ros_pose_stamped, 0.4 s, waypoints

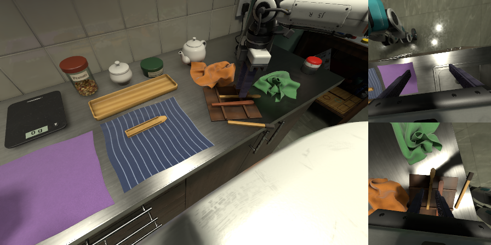R 432 -474 957, 0 0 -100, -86 52 0, 38. L 312 435 1160, 0 0 -100, 0 100 0, 128. Base. Head -32 50. Camera 135 -41 1347, 54 -34 -77, -53 -85 0
right_pose: {position: {x: 0.4324, y: -0.4738, z: 0.9575}, orientation: {x: 0.492, y: -0.870, z: -0.002, w: 0.001}}
right_gripper: {position: 0.0377}
left_pose: {position: {x: 0.3121, y: 0.4349, z: 1.1603}, orientation: {x: 0.000, y: 1.000, z: 0.000, w: 0.000}}
left_gripper: {position: 0.1280}
base: {forward: 0.0000, left: 0.0000, turn_left: 0.000}
head: {pan: -0.560, tilt: 0.874}

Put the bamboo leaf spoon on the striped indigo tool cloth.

right_pose: {position: {x: 0.4324, y: -0.4738, z: 0.9488}, orientation: {x: 0.492, y: -0.870, z: -0.002, w: 0.001}}
right_gripper: {position: 0.0327}
head: {pan: -0.558, tilt: 0.873}
